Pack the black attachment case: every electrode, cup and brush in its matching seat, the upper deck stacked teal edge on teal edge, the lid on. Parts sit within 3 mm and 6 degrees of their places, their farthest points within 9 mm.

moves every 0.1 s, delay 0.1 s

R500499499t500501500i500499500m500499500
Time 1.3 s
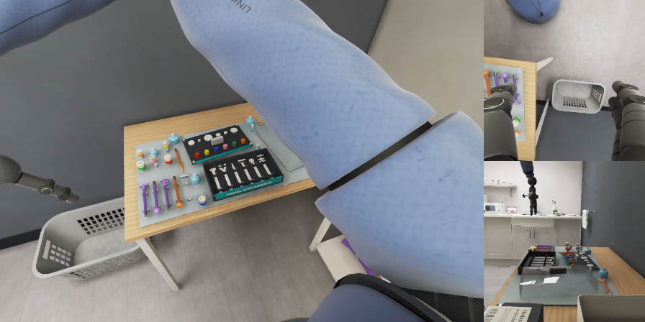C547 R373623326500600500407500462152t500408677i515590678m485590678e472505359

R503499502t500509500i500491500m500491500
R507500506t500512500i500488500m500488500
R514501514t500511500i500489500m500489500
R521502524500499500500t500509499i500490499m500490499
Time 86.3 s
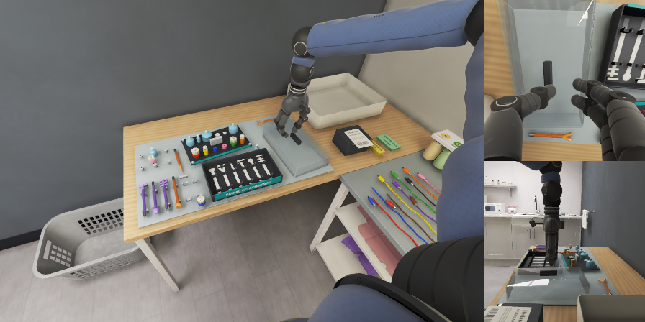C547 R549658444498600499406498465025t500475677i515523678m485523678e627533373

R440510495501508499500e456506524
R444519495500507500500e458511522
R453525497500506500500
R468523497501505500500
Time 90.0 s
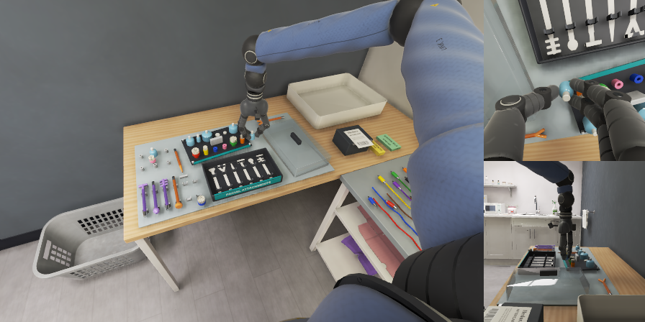C547 R513664446499600500400499493014t500481677i515518678m485517678e597537388

R448499536500535500500e437517516
R450501535501535500500e435517513
R453505532501532500500e439519509
R464511525501526500500
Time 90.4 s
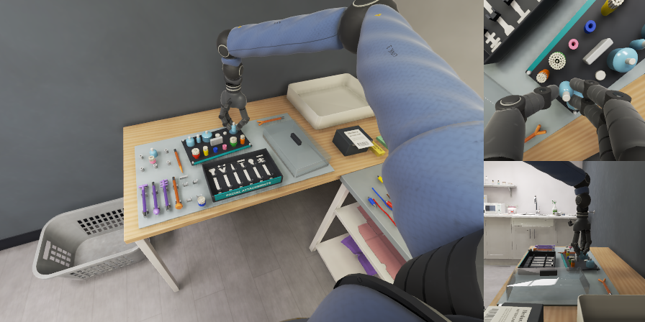C547 R491665462499600499411500546014t500481677i515518678m485517678e573542394

R475511517501518500500
R487509509502510500500
hold
hold
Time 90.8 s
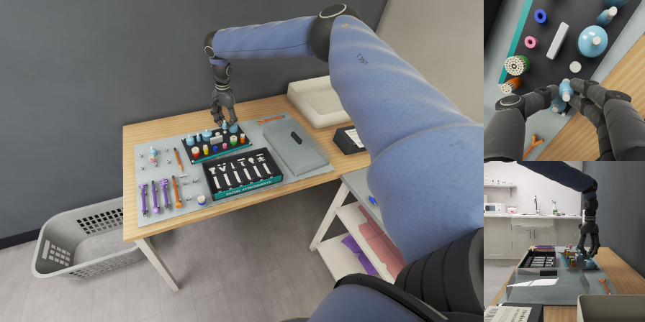C547 R482668469499600500424500565014t500481676i515518678m485517678e558548395

R500499498
hold
hold
R500501499500500501500
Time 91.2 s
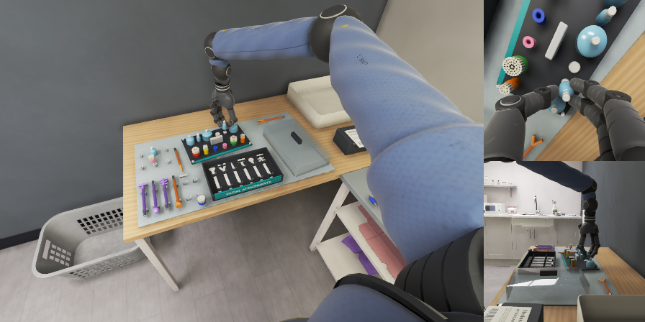C547 R482669469499600501424499565014t500481677i515518678m485517678e558548396

R500504498
R501507498
R500508498
R500508499
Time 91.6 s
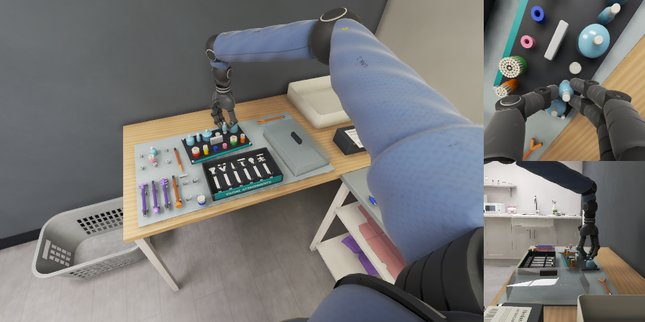C547 R482671469498600500424499565014t500481677i515518678m485517678e558550396

R499507499
R499505499
R499504498
R500502498
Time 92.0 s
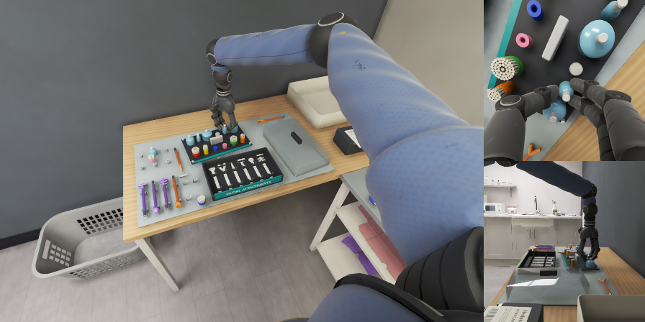C547 R482674469498600500424498565014t500481676i515518678m485517678e558552396

R500501498
hold
hold
hold
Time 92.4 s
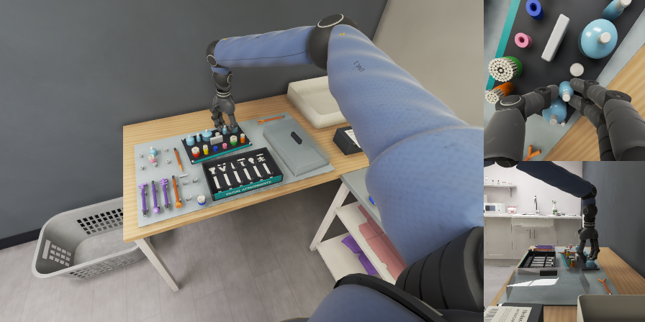C547 R482676469498600500424498565014t500481677i515518678m485517678e558553396

Rt500503499i500498499m500498499
Rt500501500i500499500m500499500
Rt500498500i500501500m500502500
Rt500497500i500503500m500503500
Rt500496500i500504500m500504500
hold
Rt500499500
Rm500502500
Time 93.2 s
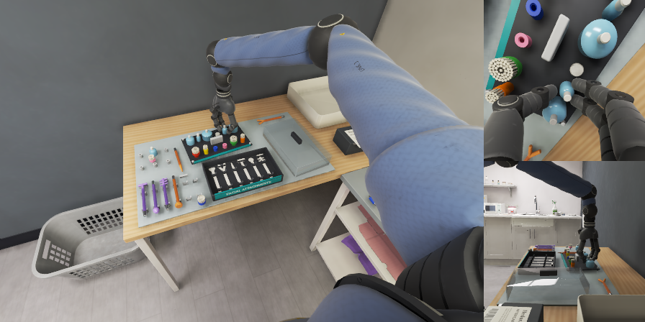C547 R482676469498600500424498565023t500476677i515522678m485521678e558553396

R500494499m500501500
R500488499
R499478499
R499470498
